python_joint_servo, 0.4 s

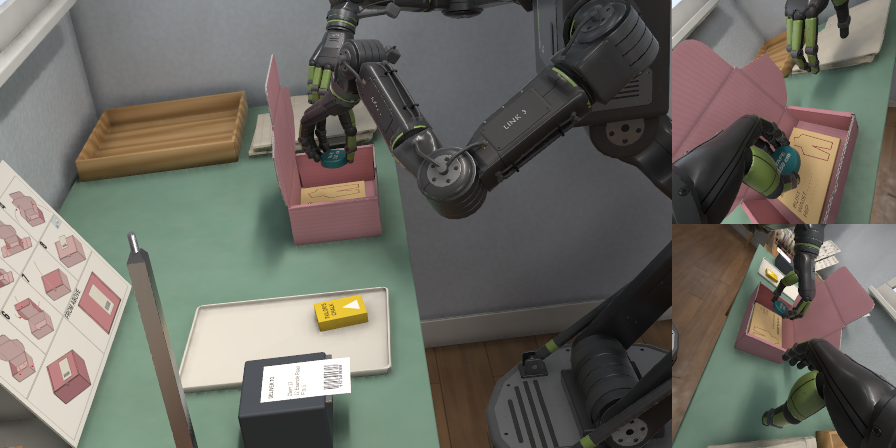R joints 55 60 -45 103 96 -70 -38, 476 -237 914, 11 3 -99, 34 94 7, 83, tips 15 -2 125, 21 96 126, 4 95 125, -13 96 122, -27 96 106. L joints 57 16 -53 103 45 -86 24, 490 -22 894, 0 1 -100, -76 65 0, 43, tips 15 -17 124, 22 -73 125, 4 -76 126, -12 -70 121, -27 -69 109. Torso joints 354. Base. Camera 416 1632 1598, 5 -89 -46, -99 1 -14
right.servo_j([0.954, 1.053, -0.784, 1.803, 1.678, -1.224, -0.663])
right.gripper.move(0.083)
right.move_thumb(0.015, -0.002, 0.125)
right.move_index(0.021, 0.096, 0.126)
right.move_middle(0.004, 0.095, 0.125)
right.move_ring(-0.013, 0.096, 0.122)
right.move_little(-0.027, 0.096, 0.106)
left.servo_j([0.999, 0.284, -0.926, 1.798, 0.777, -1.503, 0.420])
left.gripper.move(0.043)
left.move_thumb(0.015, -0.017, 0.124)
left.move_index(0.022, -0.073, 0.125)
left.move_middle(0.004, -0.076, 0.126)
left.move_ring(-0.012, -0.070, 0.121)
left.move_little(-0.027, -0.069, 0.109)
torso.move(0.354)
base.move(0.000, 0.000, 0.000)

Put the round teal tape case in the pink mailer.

right.servo_j([0.959, 1.051, -0.784, 1.805, 1.677, -1.227, -0.657])
right.move_thumb(0.015, -0.003, 0.125)
right.move_middle(0.004, 0.094, 0.125)
left.servo_j([0.958, 0.199, -1.023, 1.701, 0.678, -1.397, 0.445])
left.gripper.move(0.027)
left.move_thumb(0.017, -0.063, 0.107)
left.move_index(0.020, -0.049, 0.118)
left.move_middle(0.005, -0.060, 0.121)
left.move_ring(-0.012, -0.065, 0.120)
torso.move(0.353)
